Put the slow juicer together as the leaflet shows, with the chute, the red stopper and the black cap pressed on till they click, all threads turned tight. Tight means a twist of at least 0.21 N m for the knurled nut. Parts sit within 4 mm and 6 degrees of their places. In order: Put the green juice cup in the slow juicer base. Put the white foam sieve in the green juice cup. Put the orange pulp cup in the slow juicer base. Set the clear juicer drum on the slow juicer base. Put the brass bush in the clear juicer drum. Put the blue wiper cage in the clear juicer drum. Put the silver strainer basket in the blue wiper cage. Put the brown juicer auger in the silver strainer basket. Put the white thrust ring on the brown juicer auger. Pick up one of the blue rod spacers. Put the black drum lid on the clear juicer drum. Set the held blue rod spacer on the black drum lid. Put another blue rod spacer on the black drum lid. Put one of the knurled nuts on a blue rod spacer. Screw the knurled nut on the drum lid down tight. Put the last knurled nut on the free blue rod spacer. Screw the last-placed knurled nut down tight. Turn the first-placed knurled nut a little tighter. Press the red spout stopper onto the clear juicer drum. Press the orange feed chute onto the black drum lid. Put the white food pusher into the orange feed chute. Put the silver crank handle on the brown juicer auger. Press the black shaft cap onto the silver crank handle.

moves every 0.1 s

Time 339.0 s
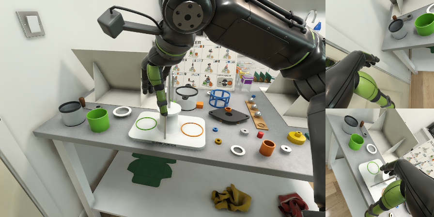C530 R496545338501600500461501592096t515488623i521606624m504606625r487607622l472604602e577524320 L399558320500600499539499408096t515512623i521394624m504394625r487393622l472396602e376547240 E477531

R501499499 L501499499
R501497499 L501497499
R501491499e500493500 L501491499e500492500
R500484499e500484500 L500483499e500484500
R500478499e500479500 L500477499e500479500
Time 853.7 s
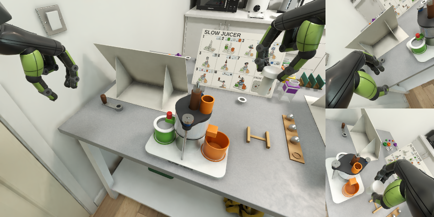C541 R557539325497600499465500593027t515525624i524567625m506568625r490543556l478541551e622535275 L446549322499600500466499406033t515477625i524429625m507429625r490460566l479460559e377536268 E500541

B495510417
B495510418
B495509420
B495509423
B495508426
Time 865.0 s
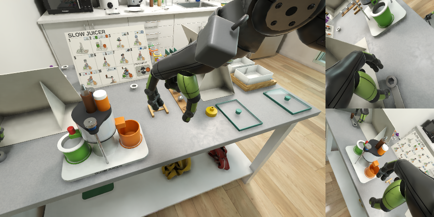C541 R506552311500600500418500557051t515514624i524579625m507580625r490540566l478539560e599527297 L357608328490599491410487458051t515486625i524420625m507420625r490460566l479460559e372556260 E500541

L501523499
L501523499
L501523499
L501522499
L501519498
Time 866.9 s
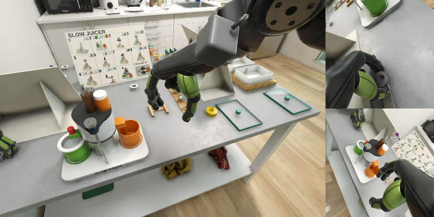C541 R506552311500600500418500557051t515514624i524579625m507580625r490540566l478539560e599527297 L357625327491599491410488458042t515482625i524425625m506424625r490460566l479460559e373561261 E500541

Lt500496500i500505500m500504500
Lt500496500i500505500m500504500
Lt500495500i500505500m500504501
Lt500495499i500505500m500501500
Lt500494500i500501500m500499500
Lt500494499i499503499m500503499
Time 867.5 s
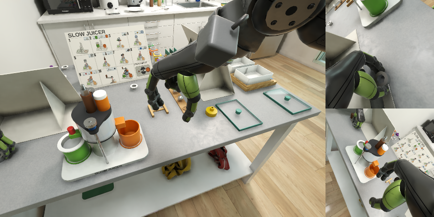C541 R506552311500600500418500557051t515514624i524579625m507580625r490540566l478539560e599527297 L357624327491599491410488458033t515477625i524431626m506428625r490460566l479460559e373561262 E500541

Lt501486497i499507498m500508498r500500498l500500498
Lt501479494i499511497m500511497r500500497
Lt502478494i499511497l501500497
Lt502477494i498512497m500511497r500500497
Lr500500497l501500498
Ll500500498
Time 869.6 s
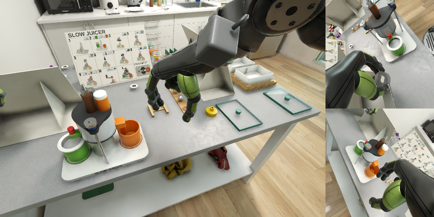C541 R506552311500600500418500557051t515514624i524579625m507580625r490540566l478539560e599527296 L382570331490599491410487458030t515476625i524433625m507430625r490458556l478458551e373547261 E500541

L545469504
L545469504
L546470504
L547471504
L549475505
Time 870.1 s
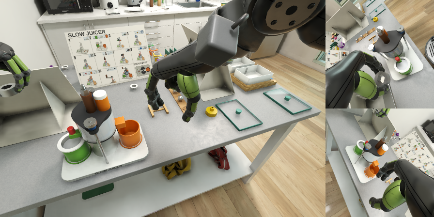C541 R506552311500600500418500557051t515514624i524579625m507580625r490540566l478539560e599527296 L407555334490599491410487458030t515476625i524433625m507430625r490458556l478458551e377541269 E500541

L550481505e513486519
L552488505e513488517
L553493505e514491518
L553498505e515493519
L552501505
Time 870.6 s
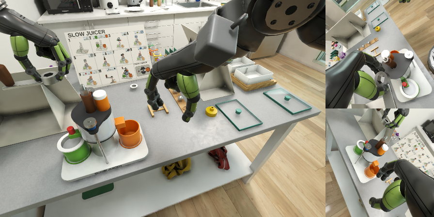C541 R505552311500600500418500557051t515514624i524579625m507580625r490540566l478539560e599527296 L434550338490599491410487458030t515476625i524433625m507430625r490458556l478458551e384536279 E500541

L544504504
L531506502
L517505500
L506502499
hold
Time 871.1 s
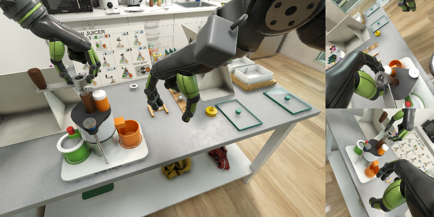C541 R505552310500600500418500557051t515514624i524579625m507580625r490540566l478539560e598527296 L448553339490599491410487458030t515476625i524433625m507430625r490458556l478458551e389535284 E500541

hold
hold
L501500498502500502500
L500502497504500503500
L499502497504500501500
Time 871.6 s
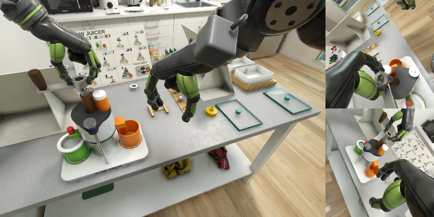C541 R505552311500600500418500557051t515514624i524579625m507580625r490540566l478539560e598527296 L448554339488599494410487458030t515476625i524433625m507430625r490458556l478458551e388536283 E500541

L499502498502499498500
L499502498501500497500
L499502498501500497500
L499502498502500495500
L499502498503500493500
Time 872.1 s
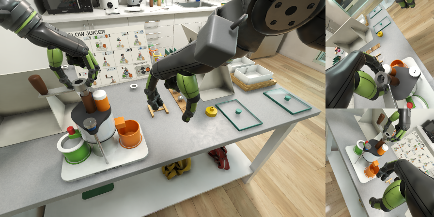C541 R505552311500600500418500557051t515514624i524579625m507580625r490540566l478539560e598527296 L447556339495600497410494457030t515476625i524433625m507430625r490458556l478458551e385539280 E500541

L499502498502500495500
L500501498501500497500
L501501499
L501501499
L502501499
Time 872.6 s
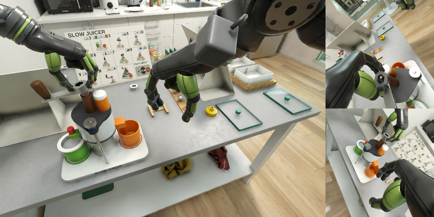C541 R505552311500600500418500557051t515514624i524579625m507580625r490540566l478539560e598527297 L447557339501600500410501457030t515476625i524433625m507430625r490458556l478458551e382541278 E500541

L502500500
L503500500
L503500500
hold
L503500499t503477493i499510497m499510496r500499500
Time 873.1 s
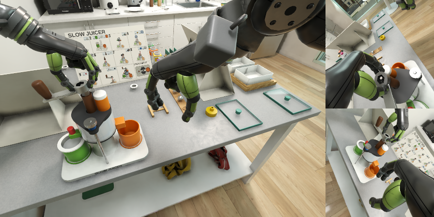C541 R505552311500600500418500557051t515514624i524579625m507580625r490540566l478539560e599527297 L448557339501600499410500457030t515477625i523433625m506431625r490458556l478458551e383541279 E500541

hold
L503500500
L502499500499500502500
L502498499499500504500
L503498499499500506500
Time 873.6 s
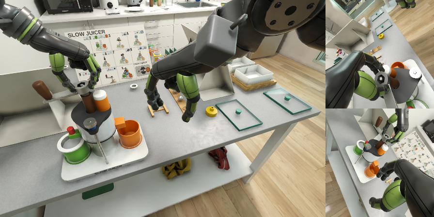C541 R505552311500600500418500557051t515514624i524579625m507580625r490540566l478539560e599527296 L448558339497600498410497457030t517477625i524433625m506431625r490457556l478458551e384541280 E500541

L503499499498500507500
L502499499498500506500
L502500499498500506500t500477494m500509498
L502501499498500506500
L501500499498500506500
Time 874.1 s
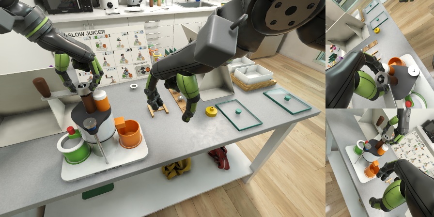C541 R505552311500600500418500557051t515514624i524579625m507580625r490540566l478539560e598527296 L448559339486599494411485458030t516476625i524433625m506430625r490457556l478458551e387538283 E500541

L501499499
hold
hold
L501500498502500500500e497498496
L501501498504500499500
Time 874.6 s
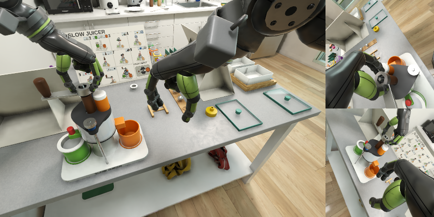C541 R505553311500600500418500557051t515514624i524579625m507580625r490540566l478539560e598527296 L448560339485599495411484457030t516476625i524433625m506430625r490457556l478458551e387537283 E500541

L500500498503499499500
L500499499501497500500
L501499499500495501500
L502500499500494501500
L501500499500495500500m500511496
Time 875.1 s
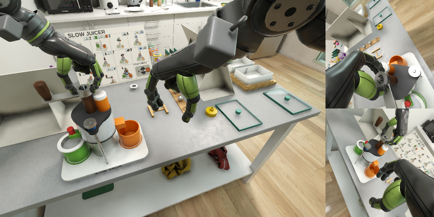C541 R505553311500600500418500557051t515514624i524579625m507580625r490540566l478539560e598527296 L448561339486599496414486451030t516476625i524433625m506430625r490457556l478458551e386538282 E500541

L500499499500495500500
L501499499500496500500
L501499499500497501500
L501500499500501501500
L501500499500504501500
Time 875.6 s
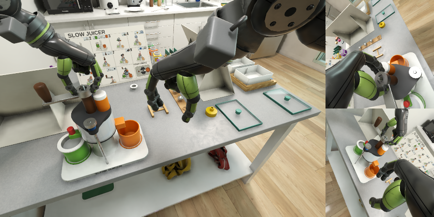C541 R505553311500600500418500557051t515514624i524579625m507580625r490540566l478539560e598527297 L448561339486599496416486448030t516477625i524433625m506430625r490457556l478458551e385538281 E500541

L501500499500505500500
L501499498500504500500
L501499498500503500500
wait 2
Lt500483495i499507498m499508497
Lt500494499i500503500m500503499
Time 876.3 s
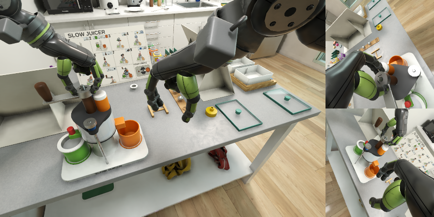C541 R505553311500600500418500557051t515514624i524579625m507580625r490540566l478539560e598527297 L448561339486599496413486453030t516477625i524433625m506430625r490457556l478458551e386538282 E500541

Lt500501500i500499500m500499500
Lt500503500i500497500m501497500
Lt500504500i500495500m500495500
Lt500509499i500488500m500489500r500502503l500501504
L501499499i500491500m500493500r500503504l500501503
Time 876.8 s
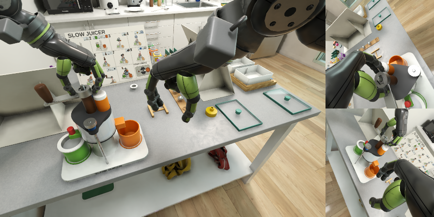C541 R505553311500600500418500557051t515514624i524579625m507580625r490540566l478539560e598527297 L448561339486599496413486453043t515483625i524426625m506424625r490457557l478459551e386538282 E500541

Lt500504500r500502507l500502505
Ll500500503
Lt500499500r500500504l500500503
R503499499 L501497499
R513497502500504500500 L501486499r500500502l500500502
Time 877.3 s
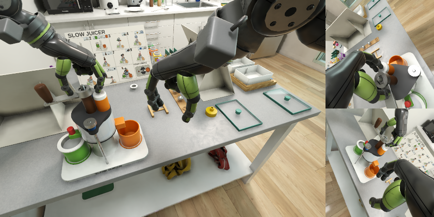C541 R506553311500600500418500557051t515514624i524579625m507580625r490540566l478539560e599527296 L448561339486599496413486453051t515487624i524421625m506420625r490460564l478460557e386538282 E500541

R525494506500509500500 L501474499l501501502
R537492509500512500500 L501468498500499500500l501501502
R544491510500514500500 L501468496501497500500
R547490511500516500500 L500478492501491499500e499489494
R547489512501516499500 L499489488501486498500e492494487
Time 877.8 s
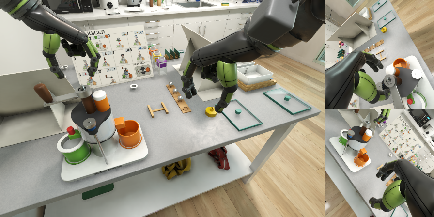C541 R525549316500600500433500574051t515514624i524579625m507580625r490540566l478539560e611529287 L448547338487599496416487447051t515487624i524421625m506420625r490460566l479461559e387532282 E500541

R546489512501516499500 L497495486502483497500
R545490512500516499500e520503476 L497496486502483497500
R544491512500516500500 L497495486502483497500
R542491511500514500500 L497495486502483498500
R534492509500511499500 L498495486502483498500
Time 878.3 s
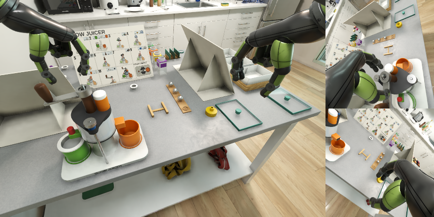C541 R549544323500600500457500590051t515514624i524579625m507580625r490540566l478539560e621532275 L447545331493600497437493423051t515487624i524421625m506420625r490460566l479461559e382532274 E500541

R524494506500508499500 L498495486502483497500
R512497502500505499500 L497495487502483497500
L497495487502484498500
R500499499 L498496489501488498500
L499497492501491498500
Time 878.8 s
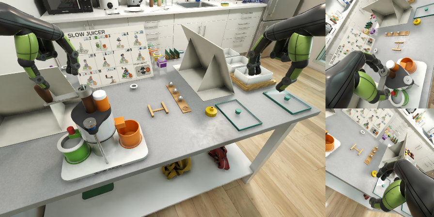C541 R556543325501600500465501594051t515514624i524579625m507580625r490540566l478539560e623533273 L446543325498600499462499408051t515487624i524421625m506420625r490460566l479461559e379531269 E500541

L499498496
L500498498500499500500
hold
hold
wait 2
R499499499 L500499498
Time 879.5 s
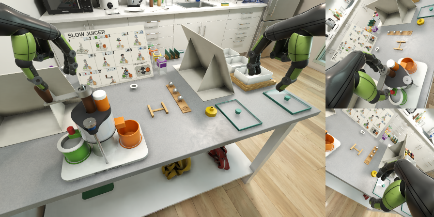C541 R556543325501600500465501594051t515514624i524579625m507580625r490540566l478539560e623533273 L446543324499600500466499406051t515487624i524421625m506420625r490460566l479461559e379531269 E500541

hold
R499499499 L499499498
hold
R500499498
hold
B500499500
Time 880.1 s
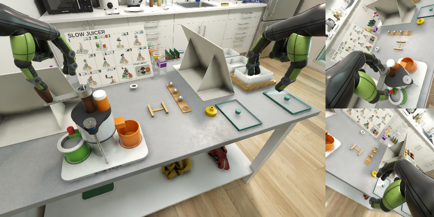C541 R556543325501600499465501594051t515514624i524579625m507580625r490540566l478539560e623532273 L446543324499600500466499406051t515487624i524421625m506420625r490460566l479461559e379531268 E500541

B501496501
B501491502
B502487503
B502482503
L503499499 B503477504
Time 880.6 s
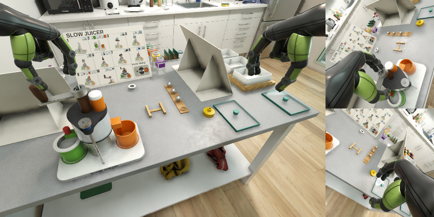C541 R556543325501600500465501594051t515514624i524579625m507580625r490540566l478539560e623532273 L446543324499600500466499406051t515487624i524421625m506420625r490460566l479461559e380531268 E500541

B504473505
B504469506
B504465507
B505461508
B506457509
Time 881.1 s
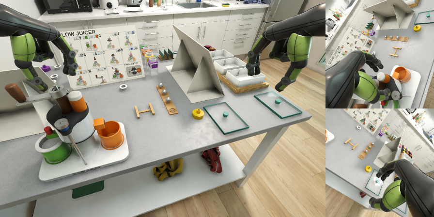C541 R556543325501600500465501594051t515514624i524579625m507580625r490540566l478539560e623532273 L446543324499600500466499406051t515487624i524421625m506420625r490460566l479461559e380531269 E500541

B507454510
B507450510
B507447510
B508444511
B509442512
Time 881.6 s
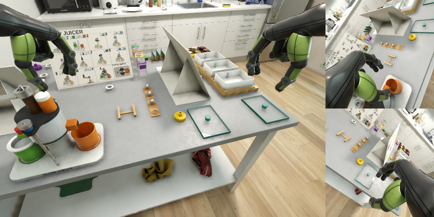C541 R556543325501600500465501594051t515514624i524579625m507580625r490540566l478539560e623532273 L446543324499600500466499406051t515487624i524421625m506420625r490460566l479461559e379531269 E500541

B509439512
B509436513
B509435513
B509433514
B509432514
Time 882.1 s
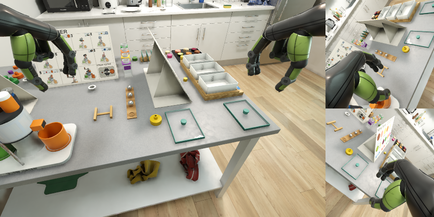C541 R556543325501600500465501594051t515514624i524579625m507580625r490540566l478539560e623532273 L446543324499600500466499406051t515487624i524421625m506420625r490460566l479461559e379531268 E500541

B510431514
B510430514
B510429514
B510429514
B510430514
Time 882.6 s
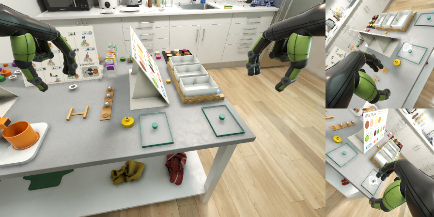C541 R556543325501600500465501594051t515514624i524579625m507580625r490540566l478539560e623532273 L446543324499600500466499406051t515487624i524421625m506420625r490460566l479461559e379531268 E500541

B510430514
B510431514
B510432514
B509433513
B509435513
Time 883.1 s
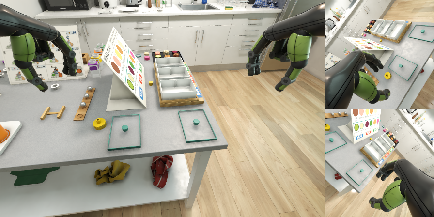C541 R556543325501600500465501594051t515514624i524579625m507580625r490540566l478539560e622532273 L446543324499600500466499406051t515487624i524421625m506420625r490460566l479461559e379531268 E500541

B509437513
B509439512
B508441512
B508444511
B508447511
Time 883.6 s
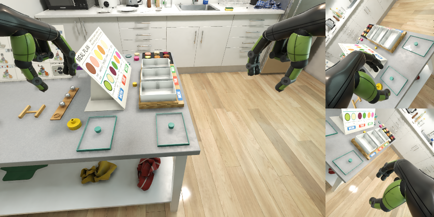C541 R556543325501600500465501594051t515514624i524579625m507580625r490540566l478539560e622532273 L446543324499600500466499406051t515487624i524421625m506420625r490460566l479461559e379531268 E500541

B507450510
B506454509
B506458508
B505461508
B505465508
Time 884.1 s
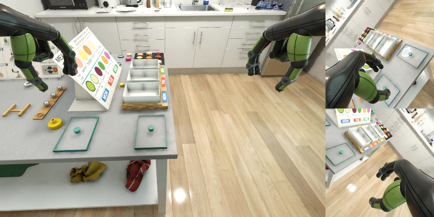C541 R556543325501600499465501594051t515514624i524579625m507580625r490540566l478539560e622532273 L446543324499600500466499406051t515487624i524421625m506420625r490460566l479461559e379531268 E500541

B504469506
B504473505
B503477505
B502482504
B501487502
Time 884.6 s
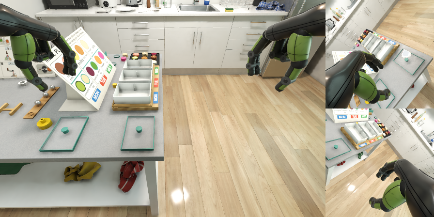C541 R556543325501600499465501594051t515514624i524579625m507580625r490540566l478539560e622532273 L446543324499600499466499406051t515487624i524421625m506420625r490460566l479461559e378531268 E500541

L498499498500500500500 B501492501
B501496501
B500497503
B500495508
B500490514
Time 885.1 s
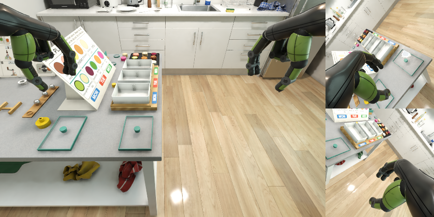C541 R556543325501600500465501594051t515514624i524579625m507580625r490540566l478539560e623532273 L446543324499600499466499406051t515487624i524421625m506420625r490460566l479461559e380531268 E500541

B500485521
B501479528
B501475534
B501470540
B501466546
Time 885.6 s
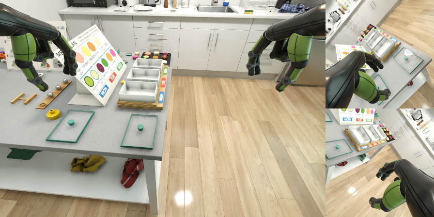C541 R556543325501600500465501594051t515514624i524579625m507580625r490540566l478539560e623533273 L446543324499600499466499406051t515487624i524421625m506420625r490460566l479461559e380531269 E500541

B502462552
B502459557
B503455562
B503452566
B503449571
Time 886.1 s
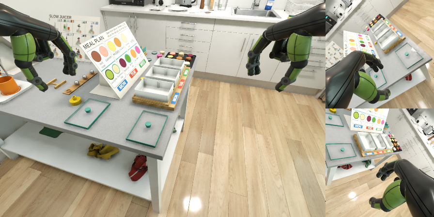C541 R556543325501600500465501594051t515514624i524579625m507580625r490540566l478539560e623532273 L446543324499600499466499406051t515487624i524421625m506420625r490460566l479461559e380531269 E500541

B504446574
B504444577
B504442580
B504441582
B505440583
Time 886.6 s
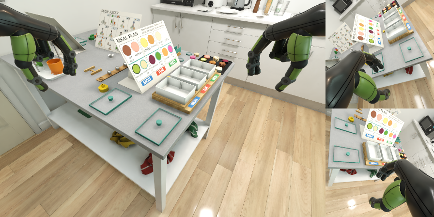C541 R556543325501600500465501594051t515514624i524579625m507580625r490540566l478539560e623532274 L446543324499600500466499406051t515487624i524421625m506420625r490460566l479461559e379531269 E500541

B505439584
L500500501 B505438585
B505438584
B505439583
B504441582
